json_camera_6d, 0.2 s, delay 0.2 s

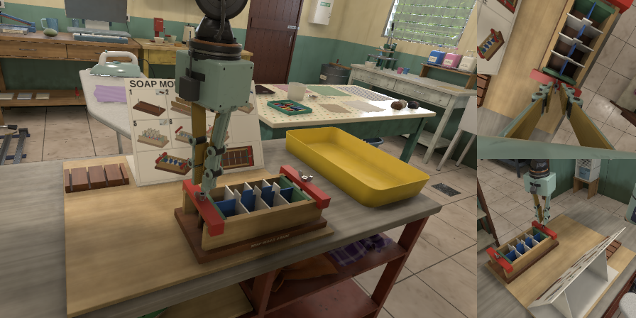R -71 36 613, -13 89 45, 70 40 -59, 19. Camera 484, 13 -89 -45
{"arm": {"position": [-0.071, 0.036, 0.613], "rotation": [0.698, -0.240, 0.674, 0.705, 0.396, -0.589], "gripper": 0.019}}

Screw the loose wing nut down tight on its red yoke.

{"arm": {"position": [-0.073, 0.047, 0.618], "rotation": [0.699, -0.240, 0.674, 0.704, 0.397, -0.588], "gripper": 0.019}}
